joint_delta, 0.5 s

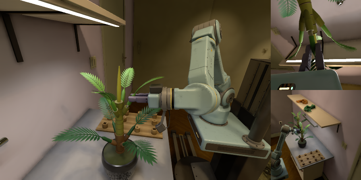R joints -33 35 35 100 100 -98 -23, 526 403 1133, 98 -13 -15, 13 99 2, 11. Torso joints 499. Base. Camera 470 763 1313, 13 -91 -38, -99 -15 3

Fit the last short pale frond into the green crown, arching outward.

R501509494502491503508489 B500500500
